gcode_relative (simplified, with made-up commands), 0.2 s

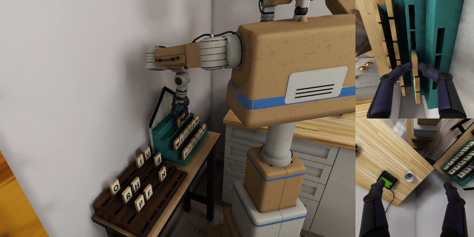R 397 -101 1304, 0 0 -100, 0 100 0, 126, tips 0 -74 146, 0 74 147. L 403 346 979, 7 10 -99, 61 78 12, 8, tips 0 13 145, 0 -12 146. Base. Camera -705 515 1646, 85 -12 -51, -18 -98 -6

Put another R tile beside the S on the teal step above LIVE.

T2 G91 G1 X0.0 Y-0.3 Z1.0 A0.0 B0.0 C0.0 S14.7
T2 M100 (thumb) 0.0 5.3 0.6
T2 M100 (index) 0.0 -6.2 1.2
